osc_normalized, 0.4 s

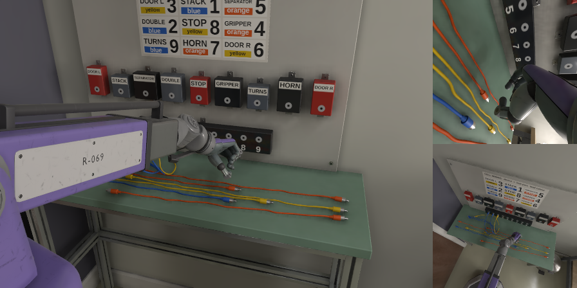R 742 36 857, 18 -56 -81, 96 30 1, 7, tips 18 29 104, 18 66 105, 6 36 87, -8 31 78, -18 32 71. Base. Camera -33 -403 1367, 76 49 -42, 54 -84 -1

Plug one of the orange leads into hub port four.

[-0.001, -0.014, -0.111, -0.002, -0.006, -0.035, 0.85, 0.000, 0.000, 0.000, 0.000, 0.000, 0.000, 0.000, 0.000, 0.000, 0.000, 0.000, 0.000, 0.000, 0.000, 0.000, 0.000, 0.000, 0.000]
